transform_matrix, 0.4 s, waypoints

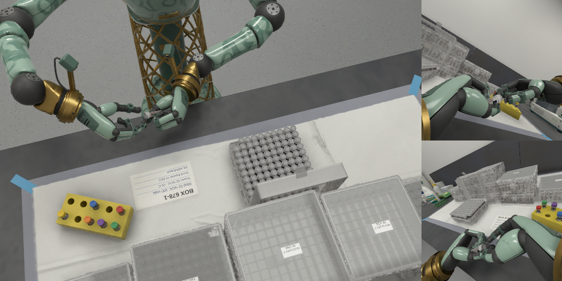R 503 -129 79, -27 82 -51, 96 18 -22, 9, tips 13 24 105, 13 54 105, 5 36 62. L 512 -123 55, 26 -96 -12, -93 -22 -30, 0, tips 14 -37 102, 15 -35 56, 5 -34 51. Camera 891 -72 705, -43 10 -90, 26 97 -2
right matrix: 0.088 0.959 -0.270 0.503 0.550 0.180 0.815 -0.129 0.830 -0.220 -0.512 0.079; gripper: 0.009; thumb: 0.013 0.024 0.105; index: 0.013 0.054 0.105; middle: 0.005 0.036 0.062
left matrix: -0.263 -0.929 0.261 0.512 -0.191 -0.215 -0.958 -0.123 0.946 -0.301 -0.121 0.055; gripper: 0.000; thumb: 0.014 -0.037 0.102; index: 0.015 -0.035 0.056; middle: 0.005 -0.034 0.051

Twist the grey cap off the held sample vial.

right matrix: 0.088 0.958 -0.271 0.499 0.549 0.180 0.816 -0.118 0.831 -0.221 -0.511 0.073
left matrix: -0.263 -0.929 0.261 0.512 -0.190 -0.216 -0.958 -0.123 0.946 -0.301 -0.120 0.055; thumb: 0.014 -0.058 0.092; index: 0.014 -0.030 0.054; middle: 0.005 -0.030 0.050
